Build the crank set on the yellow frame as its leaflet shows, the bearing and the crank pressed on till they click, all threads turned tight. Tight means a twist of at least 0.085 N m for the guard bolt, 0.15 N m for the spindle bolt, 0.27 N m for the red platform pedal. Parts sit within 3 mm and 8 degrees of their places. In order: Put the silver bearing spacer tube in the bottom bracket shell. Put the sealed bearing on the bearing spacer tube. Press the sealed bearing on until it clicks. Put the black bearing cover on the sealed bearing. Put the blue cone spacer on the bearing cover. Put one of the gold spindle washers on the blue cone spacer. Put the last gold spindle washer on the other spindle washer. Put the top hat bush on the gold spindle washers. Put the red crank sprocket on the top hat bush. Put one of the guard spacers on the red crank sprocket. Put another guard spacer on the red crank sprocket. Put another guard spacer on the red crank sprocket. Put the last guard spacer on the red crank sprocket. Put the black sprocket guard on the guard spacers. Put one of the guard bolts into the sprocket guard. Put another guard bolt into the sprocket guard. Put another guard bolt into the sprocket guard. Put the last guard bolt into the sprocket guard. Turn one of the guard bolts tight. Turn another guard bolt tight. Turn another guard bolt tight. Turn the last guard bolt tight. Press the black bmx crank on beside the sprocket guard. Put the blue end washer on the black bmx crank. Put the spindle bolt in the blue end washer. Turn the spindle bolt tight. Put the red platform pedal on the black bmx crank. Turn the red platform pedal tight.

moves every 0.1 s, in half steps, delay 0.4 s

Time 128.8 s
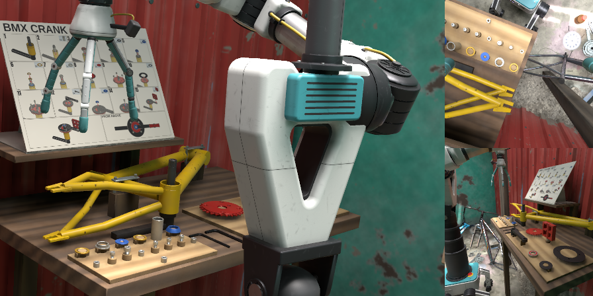C513 R443561557500600500420500440175t500404700i583548700m417548700e517502610

R500498496
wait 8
R500498498500492500500
R500498498500456500500t500506500i495497500m505497500
R500500498500422500500t500512500i490494500m510494500
R500500496502430500500t500512500i490494500m510494500
R500500496502462500500t500511500i491495500m509495500
Rt500511500i490495500m510495500
R500498496t500511500i491495500m509495500
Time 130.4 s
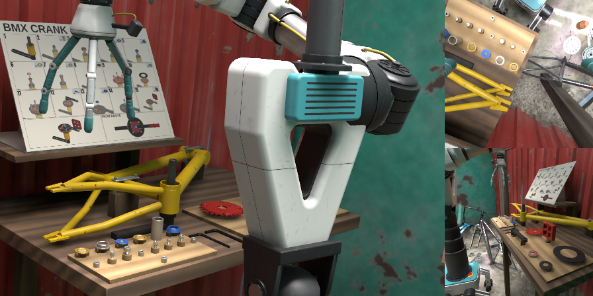C513 R443561557500600500430500429170t500408700i579546700m421546700e517503610

Rt500511500i491495500m509495500
R500498498500500500500t500511500i491494500m509494500
R500498496t500511500i491494500m509494500
Rt500511500i490494500m510494500 B500499500
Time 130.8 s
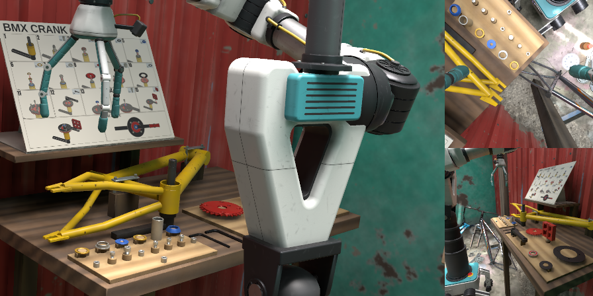C513 R443561557500600500449500414134t500427700i564537700m436537700e516506610

Rt500511500i490495500m510495500 B497491501
Rt500511500i490495500m510495500 B493476502
Rt500512500i490494500m510494500 B489463503
Rt500512500i490494500m510494500 B488458503
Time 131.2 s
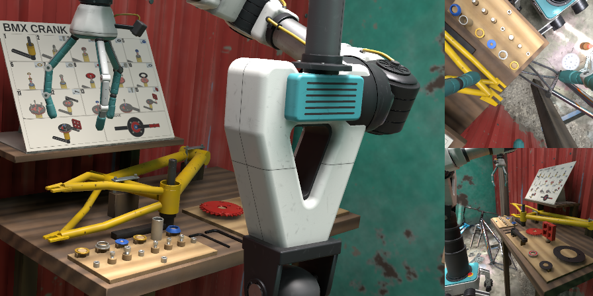C513 R443561557500600500449500414106t500442700i552530700m448530700e516506610

Rt500512500i490494500m510494500 B489463503
Rt500512500i489494500m511494500 B493477502
Rt500506500i489494500m511494500
Rt500506500i495497500m505497500
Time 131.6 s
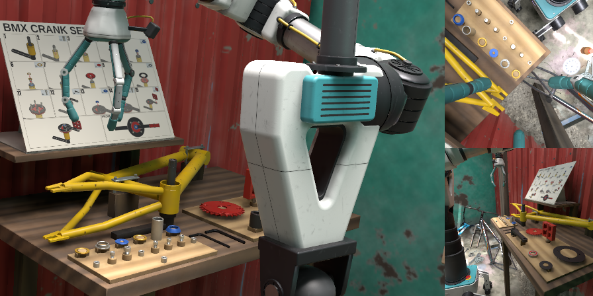C513 R452561559500600501450501414079t500456700i541523700m459523700e524506614

Rt500502499
Rt500510498i490494497m510494497
Rt500501500i498499500m502499500
Rt500505499i493496498m507496498
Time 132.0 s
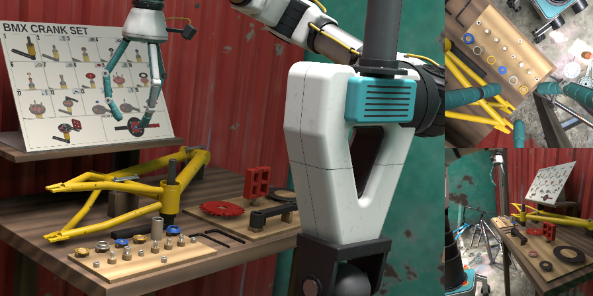C513 R463561564499600500450499413049t500469700i527515700m473515700e532506616

Rt500496501i503502501m496502501
hold
Ri504502501m496502501
hold
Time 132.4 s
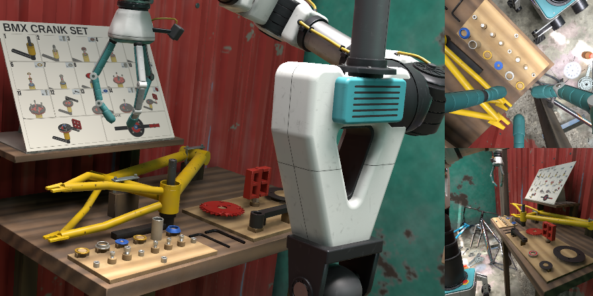C513 R460561562500600500450500413038t500474699i522513699m478513699e532506616

hold
hold
R504502506500496500500
R511508517500492500500
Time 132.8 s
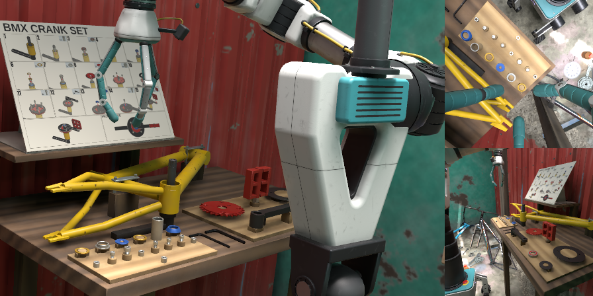C513 R462561563500600500450500413043t500472700i524514699m476514699e533506617

R518524535500486500500
R525544549500484500500
R529566562500482500500
R534580568500482500500
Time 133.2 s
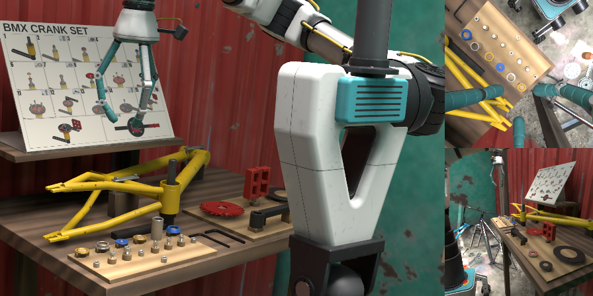C513 R462562564500600500452500412043t500472700i524514699m476514699e534507618

R534588570502482500500
R534594568502482500500
R534598564502482500500e560562539
R531602562500482500500e558560533
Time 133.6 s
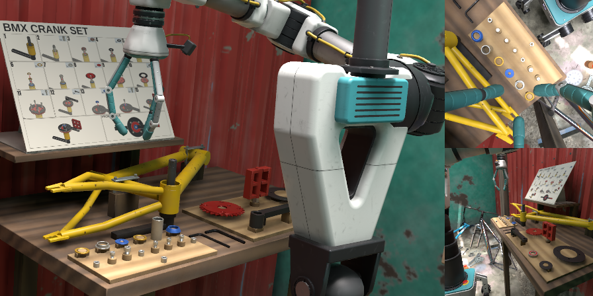C513 R467572575500600500462500408043t500472700i524514699m476514699e542516626

R527604555500484500500
R522604545500488500500
R516586529502492500500
R509562514
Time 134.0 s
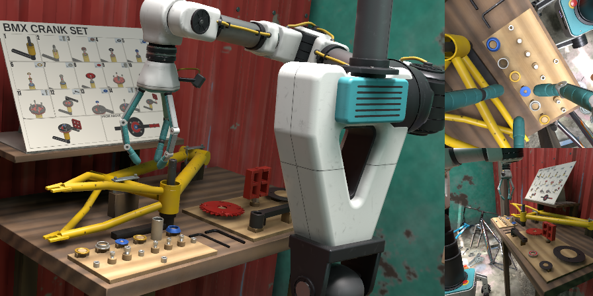C513 R473588586500600500471500404043t500472700i524514699m476514699e550525632

R502538504
R500524498
R498512496
R500506496
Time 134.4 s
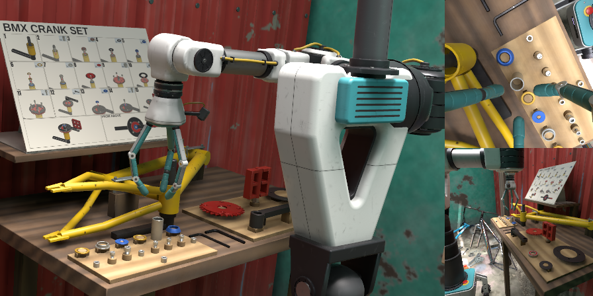C513 R477607595500600500478500402043t500472700i524514699m476514699e558537636

hold
hold
hold
hold
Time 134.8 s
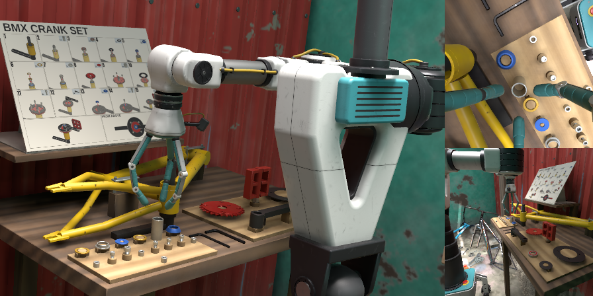C513 R477610595500600500478500402043t500472700i524514699m476514699e558539636

hold
R500496496
hold
R500496496
R500496496
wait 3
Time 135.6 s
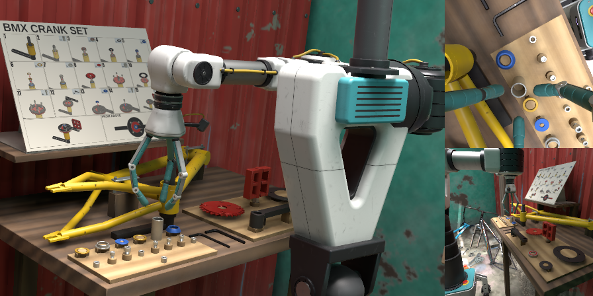C513 R477610595500600500478500402043t500472700i524514699m476514699e558539636

R502510498
R502522498
R502536500
R500540500500500500500
R502536498
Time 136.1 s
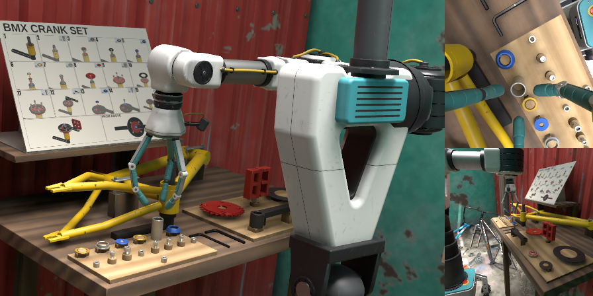C513 R477610595500600500478500402043t500472700i524514699m476514699e558539636

R500528498
R500516498
R500508498
hold
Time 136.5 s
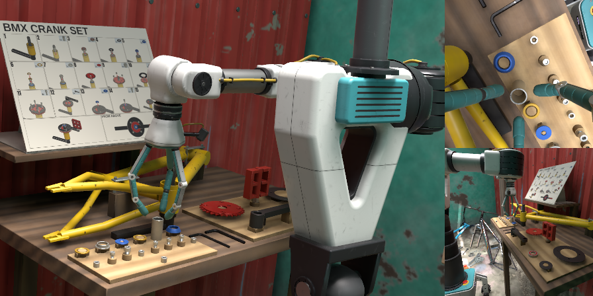C513 R477616595500600500478500402043t500472700i524514699m476514699e559542636

R500500498
hold
hold
Rt500505500i496498500m504498500
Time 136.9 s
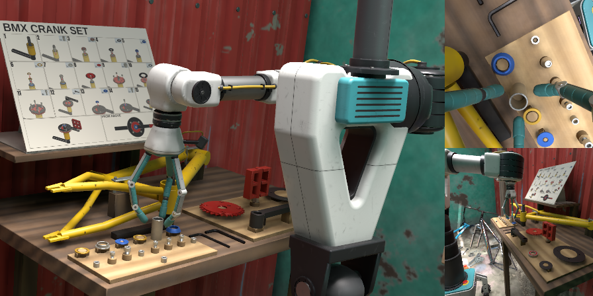C513 R477620595500600500478500402043t500472700i524514699m476514699e559545636

hold
Rt500505500i496498500m504498500
Rt500505500i496498500m504498500
Rt500505500i496498500m504498500
Rt500505500i496498500m504498500
Rt500505500i496498500m504498500
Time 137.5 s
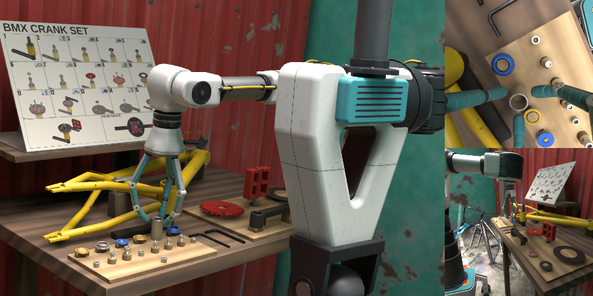C513 R477620595500600500478500402035t500476700i521512699m479512699e559545636

Rt500505500i496498500m503498500
Rt500501500i501500500m499500500
Rt500504498i495497498m505497498
Rt500508497i490494496m511494496
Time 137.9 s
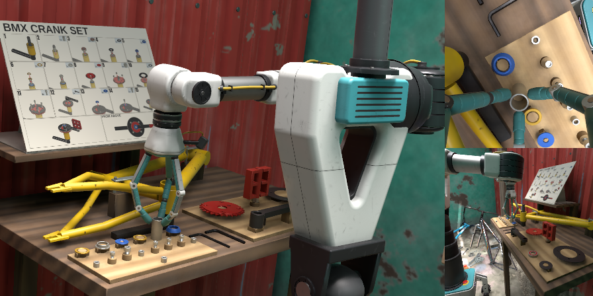C513 R477620595500600500478500402022t500484700i516509699m484509699e559545636

Rt500511496i486491495m514492495
hold
Ri486492495
hold
hold
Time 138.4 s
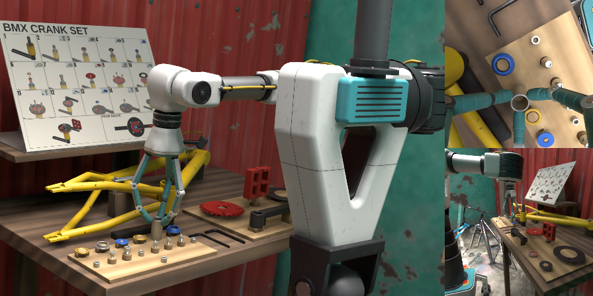C513 R477620595500600500478500402020t500485699i515509699m485509699e559545636

R500496496
R500490496
R500484496
R500476498
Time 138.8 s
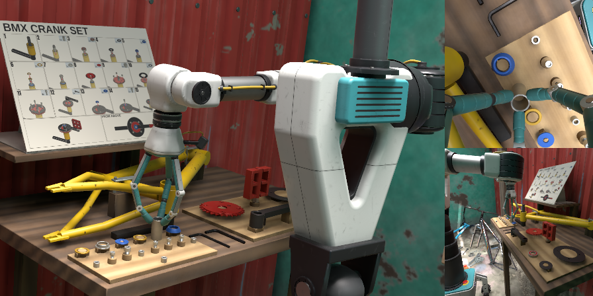C513 R477620595500600500478500402019t500486699i515509699m485509699e559545636

R500460498
R500442500
R500420504e506452504
R501404512e508442504
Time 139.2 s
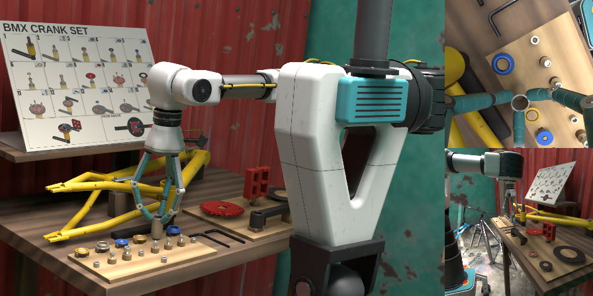C513 R477618595500600500478500402019t500486699i515509699m485509699e559544636

R503394526m514493495
R504396540
R507404554
R509412564
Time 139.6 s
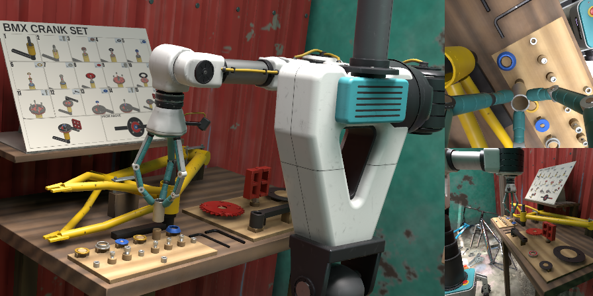C513 R477607596500600500478500402019t500486699i515509699m485509699e559539636

R510422576
R510434582
R510456570
R507476552
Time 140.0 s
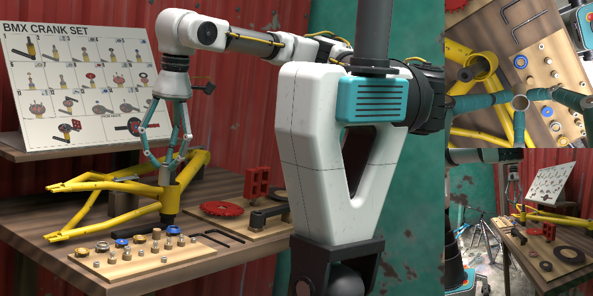C513 R478589604500600500478500402019t500486699i515509699m486509699e562529637

R504494530
R501502516
R500504506
R500502500
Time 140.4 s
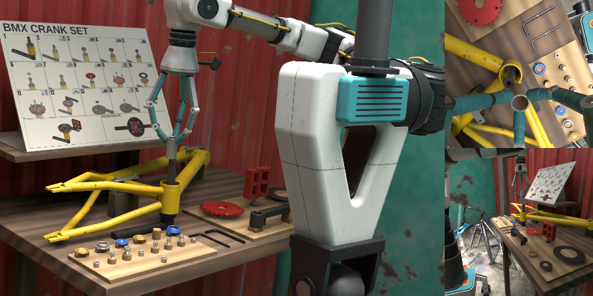C513 R480579619500600500478500402019t500486699i515509699m486509699e568524638

hold
Rt500509498i485493495m514494495
hold
hold
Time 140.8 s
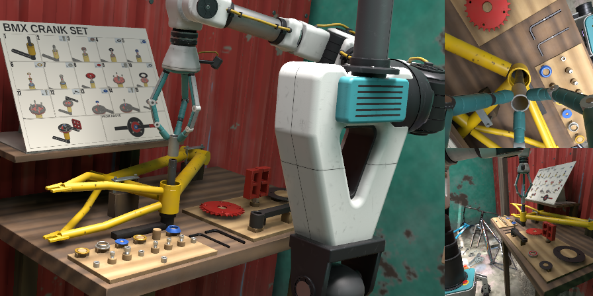C513 R481579621500600500478500402019t500486699i515509699m486509699e569524638

R500500498498500500500
R502504500
R502506500
R502508500
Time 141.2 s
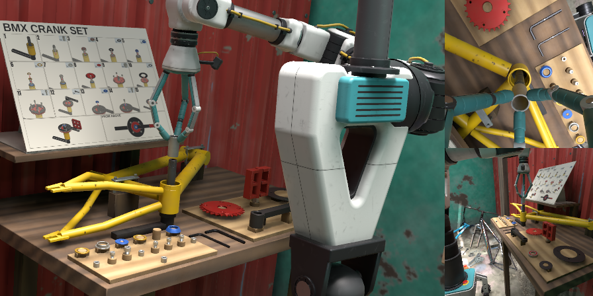C513 R481580621500600500478500402019t500486699i514509699m486509699e569524638

R500508498
R500508496
R500508496
R500508496e506502502
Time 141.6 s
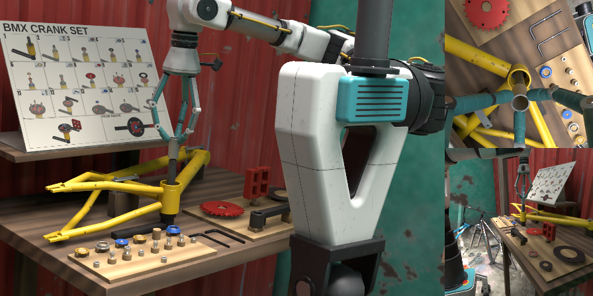C513 R481581621500600499478499402019t500486699i514509699m486509699e569525638

R500512498e506502502
R500516498
R500530498
R500542496
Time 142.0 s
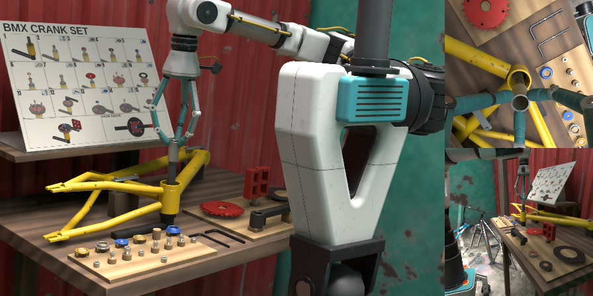C513 R481583621500600499478499402019t500486699i514509699m486509699e570526638

R500552496
R500554496
R500556498
R500552498500500500500
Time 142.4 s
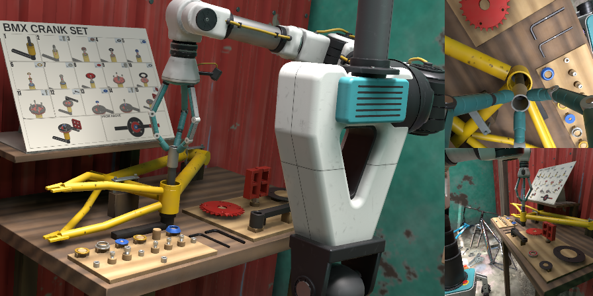C513 R481587622500600499478499402019t500486699i514509699m486509699e570527639

R500542496
R500530496
R500520496
R500512498
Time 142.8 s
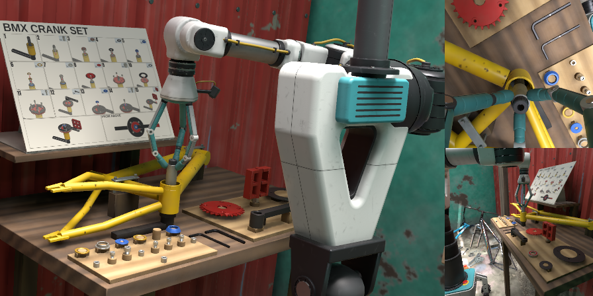C513 R481598622500600499478499402019t500486699i514509699m486509699e571534639

hold
R500500498
hold
R500498496
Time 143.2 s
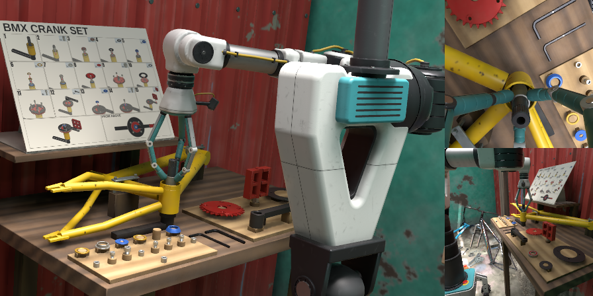C513 R481603621500600499478499402019t500486699i514509699m486509699e571536639

hold
Rt500506498i489494496m511496496
Rt500502499i496498499m504498499
Rt500499500i501500500m499500500
Rt500499500i501501500m499500500
Rt500498500i501501500m499501500
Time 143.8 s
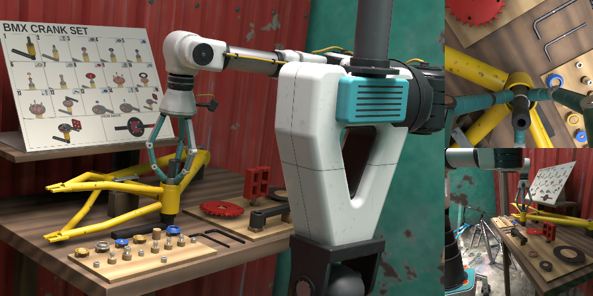C513 R481604621500600499478499402019t500486699i514509699m486509699e571537639

Rt500498500i502501500m498501500
Rt500493500i505502500m495503500
Rt500489500i508504500m491504500
Ri506503500m494503500
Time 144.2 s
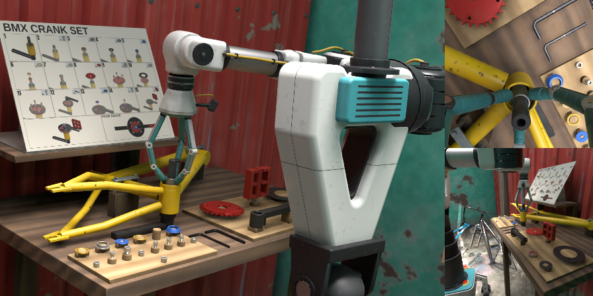C513 R481603621500600499478499402024t500484699i516510699m484510699e571537639

hold
hold
hold
R500486498t500494500i505503500m495503500
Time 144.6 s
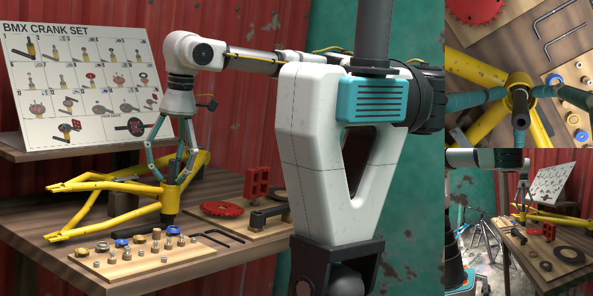C513 R481603621500600499478499402040t500474699i523514699m477514699e571537639

R500470498
R498446498t500495500i504502500m496502500e500470500
R502426498e502462500
R518412505e516454501
R539408516
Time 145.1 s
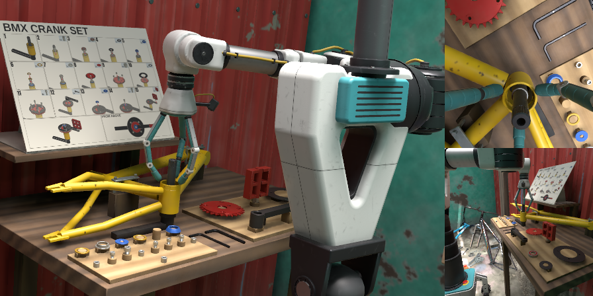C513 R481601622500600499478499402052t500467699i528517699m472517699e571536639

R570428532
R590454543
R605482548
R609498550
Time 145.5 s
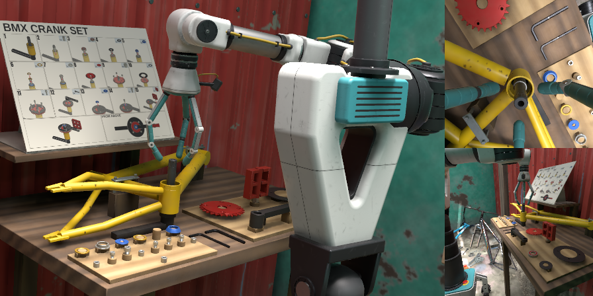C513 R484587623500600499478499402055t500465699i529517699m471517699e573528639

R609512548500502498500e612512498
R607518548e612514492
R605522548e609514486
R605526548
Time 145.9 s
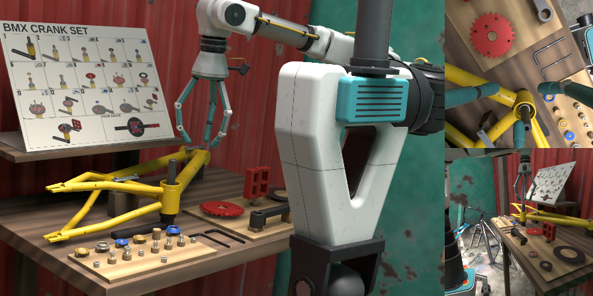C513 R501582632499600499478499402055t500465699i529517699m471517699e591527641

R605532548502502498500
R603536546
R603538546
R601540545
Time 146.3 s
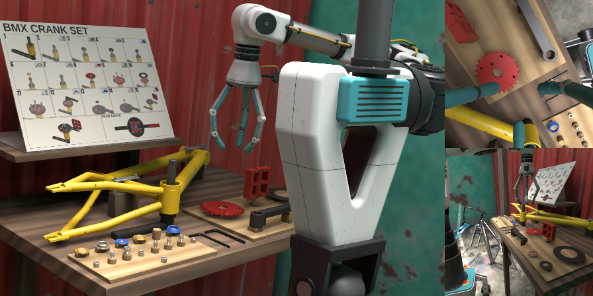C513 R521586641500600499477499403055t500465699i529517699m471517699e611530639

R601544545500502500500
R599548545
R597552545502502500500
R594556543
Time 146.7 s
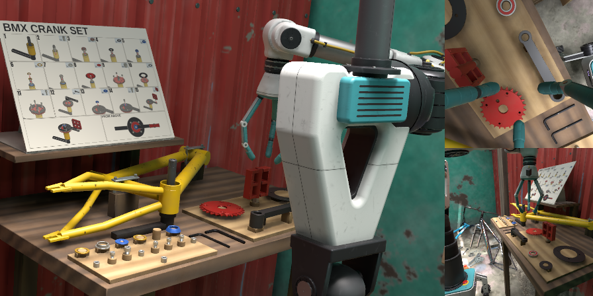C513 R540594650500600499477499403055t500465699i529517699m471517699e629534633

R590564539
R580568536
R557562525
R533550512
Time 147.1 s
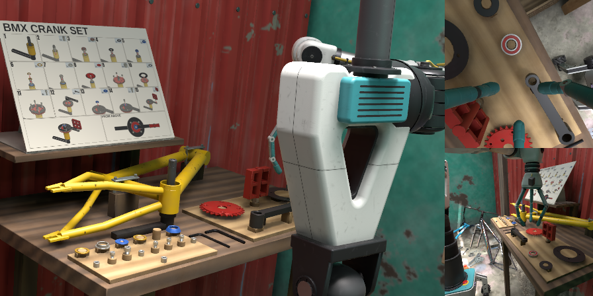C513 R558604659500600499475499403055t500465699i529517699m471517699e643537625

R512534501
R502520498
R500510498
hold
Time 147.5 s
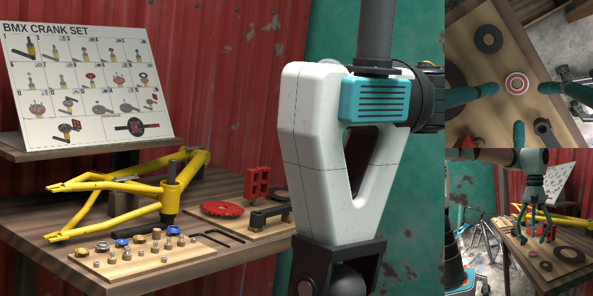C513 R569615664500600499475499403055t500465699i529517699m471517699e650539620

hold
hold
R498508496
R496520498
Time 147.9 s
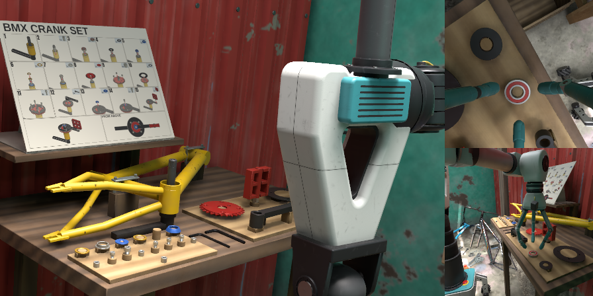C513 R570618664500600500475500403055t500465699i529517699m471517699e650539620

R496534498500502500500e494502504
R496540500
R498534498
R500526498
R500514496
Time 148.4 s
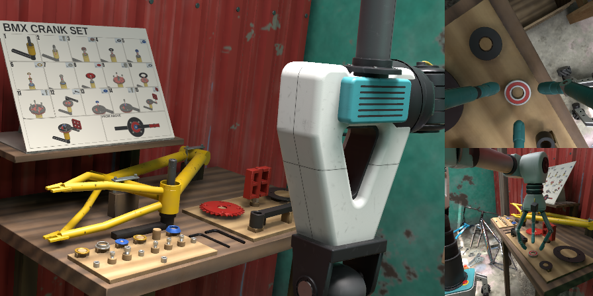C513 R570620664500600500475500403055t500465699i529517699m471517699e650540620

R500508496
hold
hold
hold
